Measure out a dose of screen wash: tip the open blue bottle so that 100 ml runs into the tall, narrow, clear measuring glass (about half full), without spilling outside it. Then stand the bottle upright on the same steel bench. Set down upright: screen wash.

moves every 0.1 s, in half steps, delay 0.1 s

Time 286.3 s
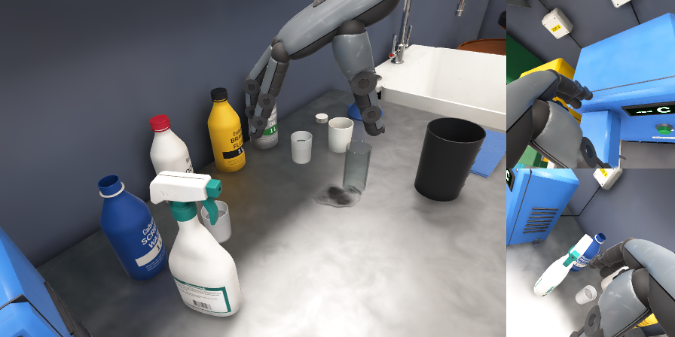C537 R511542323500600500402501521096t517487622i529606624m506607625r482607621e601553319 L447539248499600500598501478096t517513622i529394623m506393625r482393621e486505155

hold
R495502504498500501500
R488504507497502503500
R473508517492506506500
R457516530485508510500
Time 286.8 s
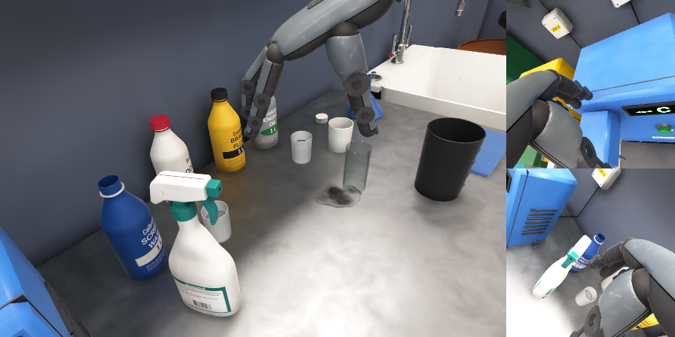C537 R508543325498600496403499523096t517487622i529606624m506607625r482607621e601553319 L447539248499600500598501478096t517513622i529394623m506393625r482393621e486505155

R443522538480510514500
R436526542479512515500
R433528544477514516500
R434528543475514517500
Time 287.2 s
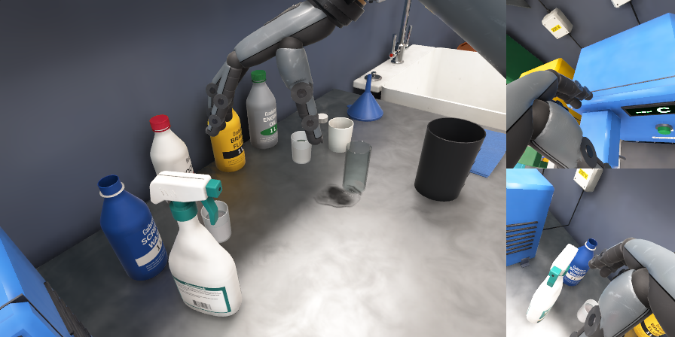C537 R494548333487597480405494532096t517487622i529606623m506607625r482607621e595554320 L447539248499600500598501478096t517513622i529394623m506393625r482393621e486505155

R438530541475514520500
R439530539475516520500
R442530537474516519500
R444532535474514519500
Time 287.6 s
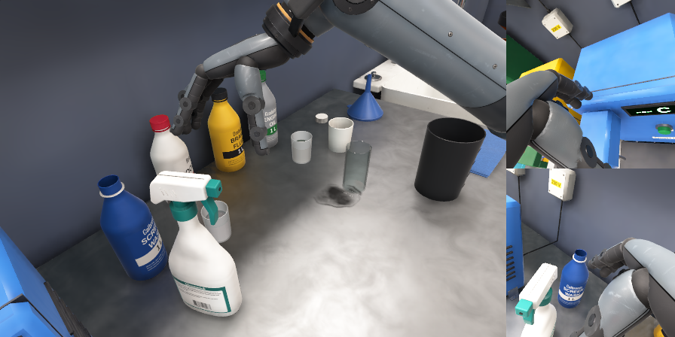C537 R480554341472589464411489543096t517487622i529606623m506607625r482607621e588559319 L447539248499600500598501478096t517513622i529394623m506393625r482393621e486505155

R448532532474514519500
R450532530474516519500
R453532528475516520500
R458534524475516520500
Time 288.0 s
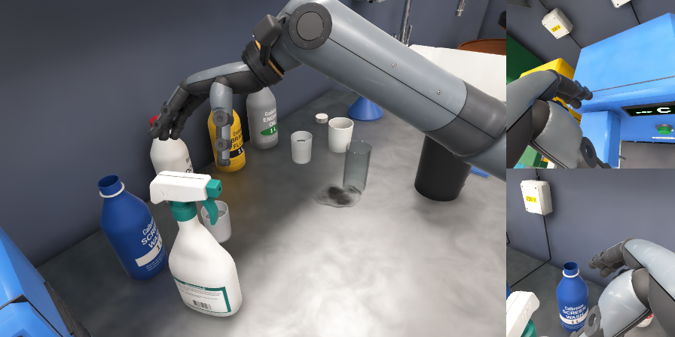C537 R468561347456575451418487555096t517487622i529606623m506607625r482607621e581565317 L447539248499600500598501478096t517513622i529394623m506393625r482393621e486505155

R461534522474516519500
R461534519474516519500
R464534516474514519500
R470534514475514517500
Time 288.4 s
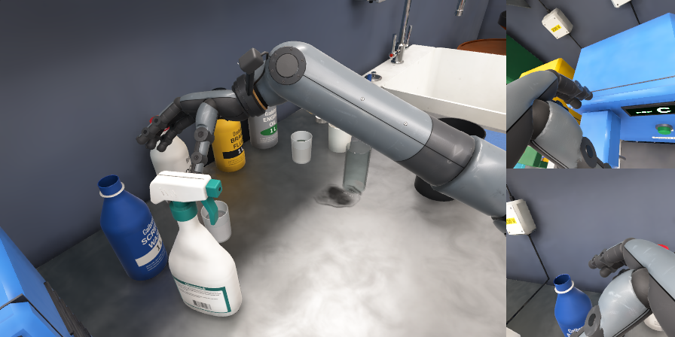C537 R459568351441557443426489566096t517487622i529606623m506607625r482607621e575572312 L447539248499600500598501478096t517513622i529394623m506393625r482393621e486505155

R473534511475516517500
R476534509473516517500
R479532506473514517500
R483534504475514517500
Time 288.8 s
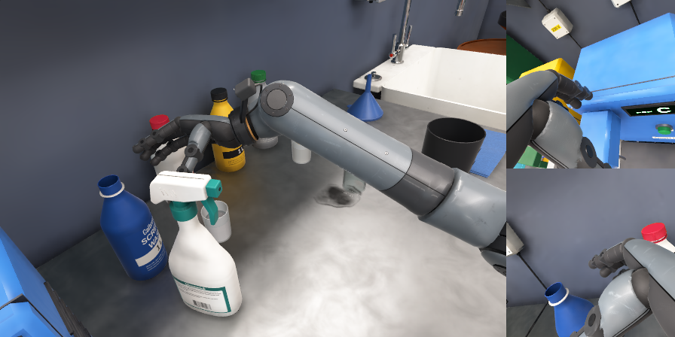C537 R453575353428537441435495576096t517487622i529606623m506607625r482607621e571579307 L447539248499600500598501478096t517513622i529394623m506393625r482393621e486505155

R486530501479514515500
R490524500482510512500
R493520498488506510500
R493518498
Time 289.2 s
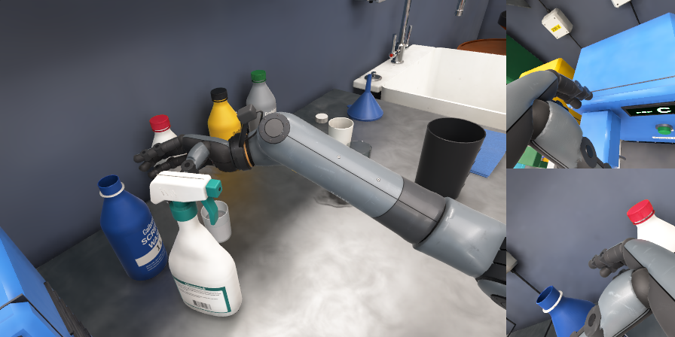C537 R450580353421521443441500581096t517487622i529606623m506607625r482607621e569583302 L447539248499600500598501478096t517513622i529394623m506393625r482393621e486505155

R496514498
hold
hold
hold
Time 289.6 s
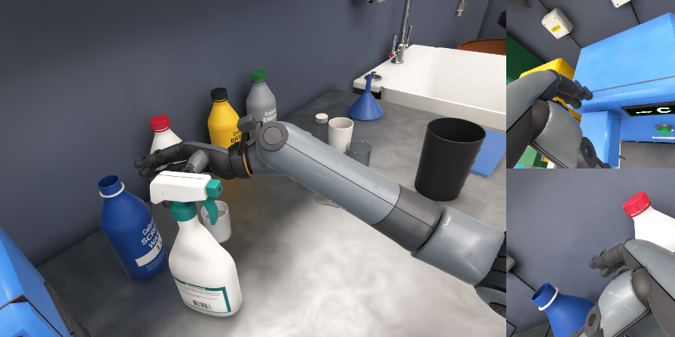C537 R450582353421521443442500581096t517487622i529606623m506607625r482607621e568584301 L447539248499600500598501478096t517513622i529394623m506393625r482393621e486505155

R495508497
R488518492
R477532485
R468542477
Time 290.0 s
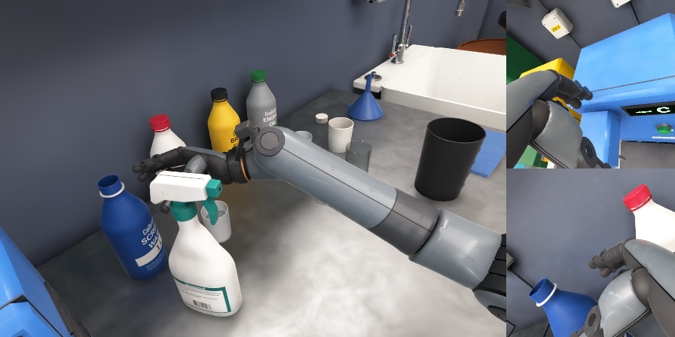C537 R447585351421521443442500581096t517487622i529606623m506607625r482607621e566584300 L447539248499600500598501478096t517513622i529394623m506393625r482393621e486505155

R460546470
R457538466500502500500
R462528466
R469516471
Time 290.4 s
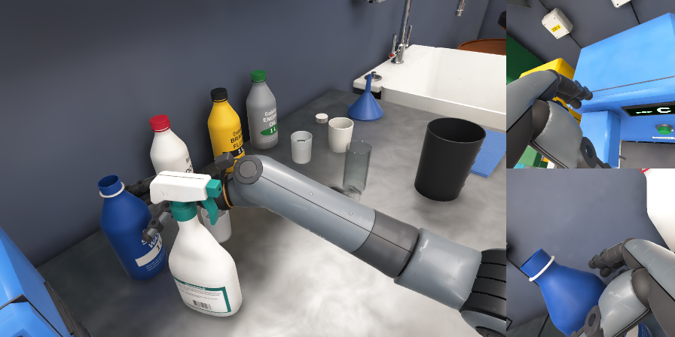C537 R438594344420521443442500581096t517487622i529606623m506607625r482607621e561586296 L447539248499600500598501479096t517513622i529394623m506393625r482393621e486505155

R479508481
R488504489
R495502494
hold
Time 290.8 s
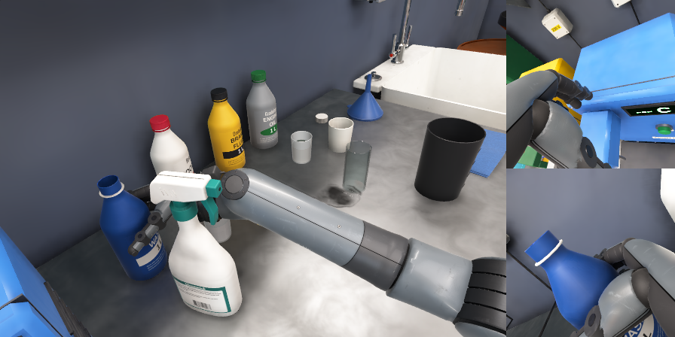C537 R435595341420521444442500582096t517487622i529607623m506607625r482607621e559586294 L447539248499600500598501478096t517513622i529394623m506393625r482393621e486505155

hold
Rt500502501m500497500r500497500
Rt500504501m500495500r500495500
Rt500504501m500495500r500495500
Rt500504501m500495500r500495500
Rt500508501m500495500r500495500
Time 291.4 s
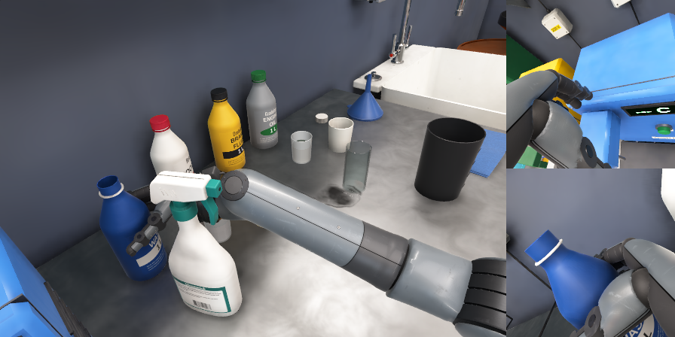C537 R435595341420521443442500582096t517491623i529607623m506602625r483601621e559586294 L447539248499600500598501478096t517513622i529394623m506393625r482393621e486505155

Rm500495500r500495500
Rm500495500r500495500
Rt500503499m500495500r500495500
Rm500495500r500501500
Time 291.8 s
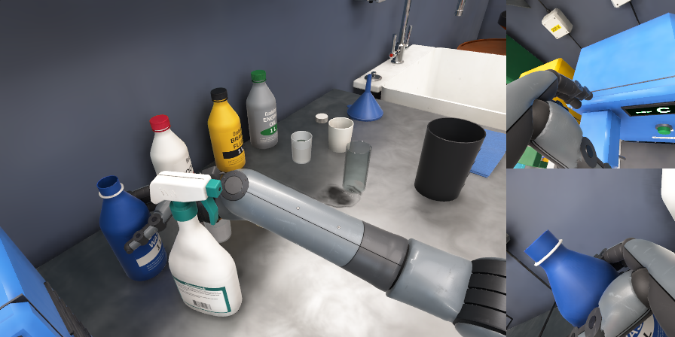C537 R435595341420521443442500582086t517499624i529607623m506596624r483596621e559586294 L447539248499600500598501478096t517513622i529394623m506393625r482393621e486505155

Rt500504500m500495500r500502500
Rt500507500m500500501r500502500
Rm500501500
Rt500505500
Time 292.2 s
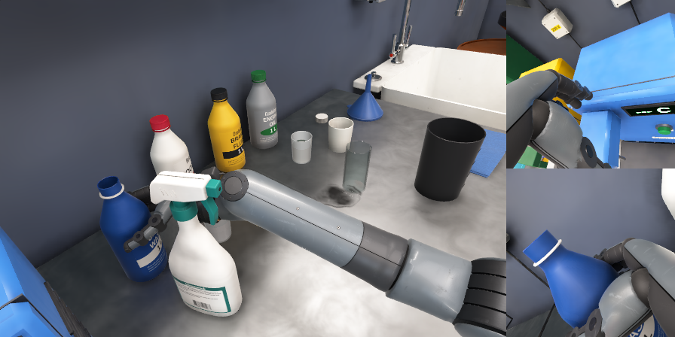C537 R435595341420521443442500582079t517504623i529606623m506594625r483597621e559586294 L447539248499600500598501478096t517513622i529394623m506393625r482393621e486505155

Rt500505500i500496501m500497499r500499500
Rt500516500i499490503m500494500r500497500
R498500501t501527498i499485504m500491500r500496500
R498498501t501529497i499487503m500490500r500495500
R500492500t502531495i499484503m500488499
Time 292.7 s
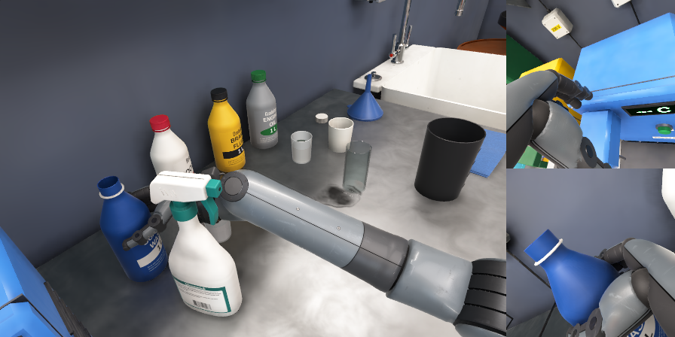C537 R435595341420521443442500582073t517508624i529602625m506592625r483595621e559586294 L447539248499600500598501478096t517513622i529394623m506393625r482393621e486505155

R503480500i499485503r500495500
R509456505i499487503
R520432512t505530496i499488503
R536418522505500496500
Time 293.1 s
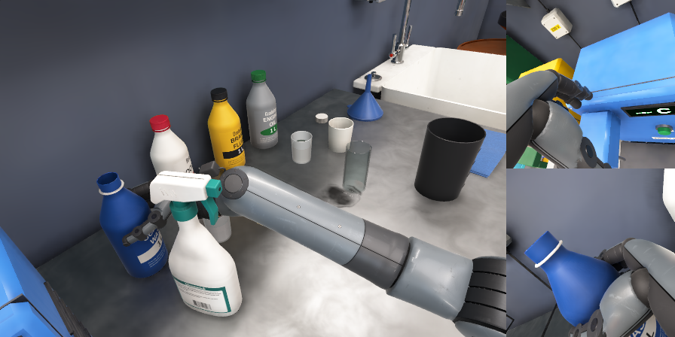C537 R436590342420521443442500582072t515508623i529601625m506592625r483594621e561586296 L447539248500600500598500478096t517513622i529394623m506393625r482393621e486505155

R551416531509500492500e540482537
R562418538514502489500
R571426543516502487500
R578432545516502487500
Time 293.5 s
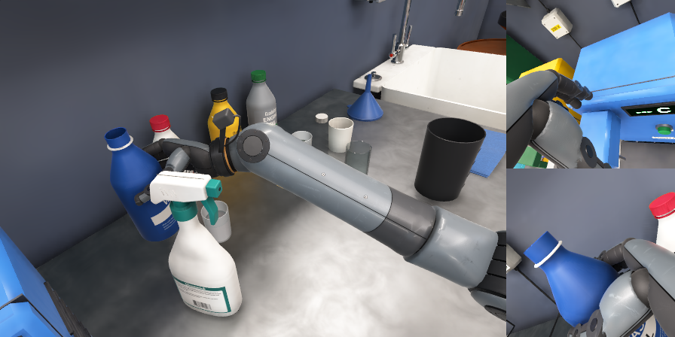C537 R447573350421531446443498582072t516507623i529602625m506591625r483593621e571582304 L447539248499600500598500478096t517513622i529394623m506393625r482393621e486505155

R582440547517502486500
R586446549517502486500
R589452549516502487500
R592462549516502487500
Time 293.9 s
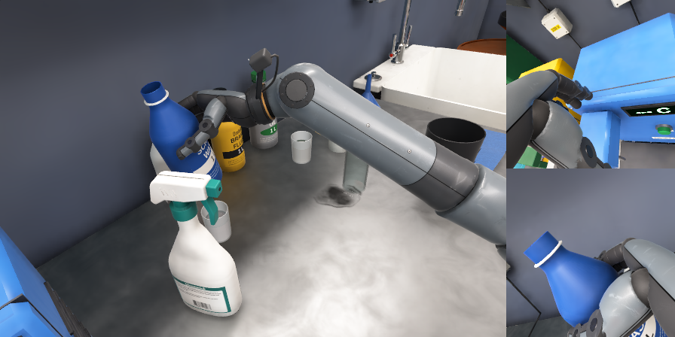C537 R466562361424545453444494583072t516507623i529602625m506591625r483593621e582575311 L447539248500600500598500478096t517513622i529394623m506393625r482393621e486505155

R593468548516502487500
R594474549514502489500t505532496i499487503m500490499r500496501
R596480548514502489500
R598488547516502487500
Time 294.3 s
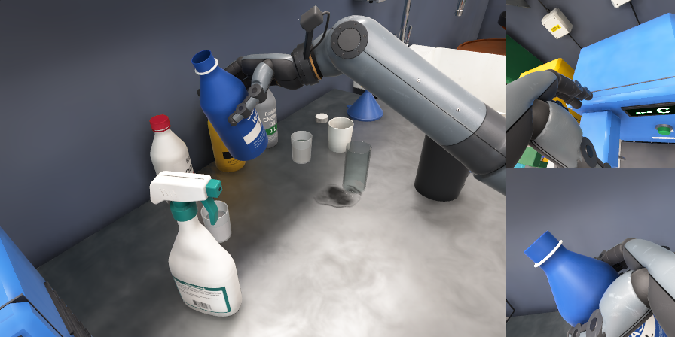C537 R486557373428556459445490583072t517507623i529601625m506591625r483593621e592570313 L447539248499600500598500478096t517513622i529394623m506393625r482393621e486505155

R596494545516502487500i499487503r499497500
R598502547514502486500
R596510545514502486500
R597516543516502487500
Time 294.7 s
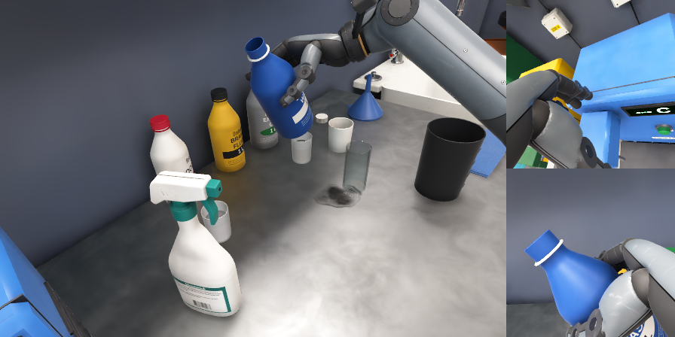C537 R508557384433566467446486583072t517507623i529601625m506591625r483593621e601568313 L447539248499600500598500478096t517513622i529394623m506393625r482393621e486505155

R595522541514502489500
R593528538513502487500
R592536536514502486500i500488502r499497500
R592544536516502487500e533498486
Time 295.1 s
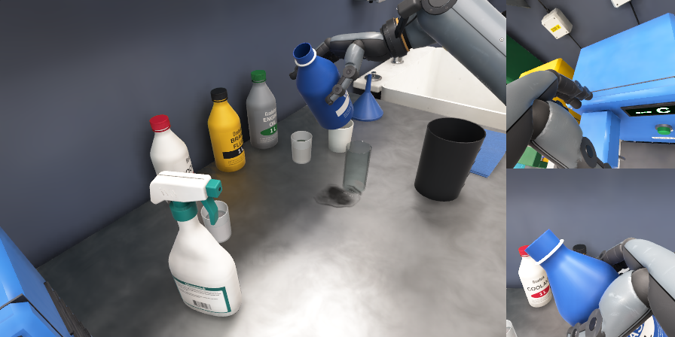C537 R529564394438575476446482582072t518507623i529601625m506591625r483593621e607568311 L447539248499600500598500478096t517513622i529394623m506393625r482393621e486505155

R586548533516502487500
R585556531514502486500
R580560528514502486500
R570562523516502487500
